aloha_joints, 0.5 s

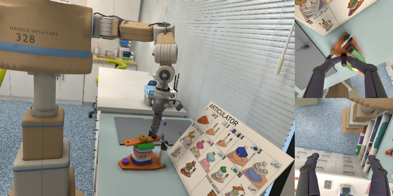R joints 142 28 -98 118 -83 48 89, 285 -196 424, 0 0 -100, 0 100 0, 126, tips 0 -74 146, 0 74 147. L joints 97 49 -116 78 -70 9 -96, 423 434 137, 0 0 -100, 81 -58 1, 11, tips 0 14 145, 0 -13 145. Torso joints 677. Base. Camera 1106 102 509, -88 36 -30, 33 93 15
[1.695, 0.857, -2.021, 1.365, -1.229, 0.149, -1.679, 0.09, 0.000, 0.014, 0.145, 0.000, -0.013, 0.145, 2.483, 0.493, -1.713, 2.057, -1.457, 0.843, 1.556, 1.00, 0.000, -0.074, 0.146, 0.000, 0.074, 0.147, 0.677, 0.000, 0.000, 0.000]

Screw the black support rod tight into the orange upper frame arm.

[1.663, 0.862, -1.952, 1.349, -1.275, 0.125, -0.476, 0.08, 0.000, 0.014, 0.145, 0.000, -0.013, 0.145, 2.484, 0.491, -1.711, 2.053, -1.461, 0.846, 1.553, 1.00, 0.000, -0.074, 0.146, 0.000, 0.074, 0.147, 0.676, 0.000, 0.000, 0.000]
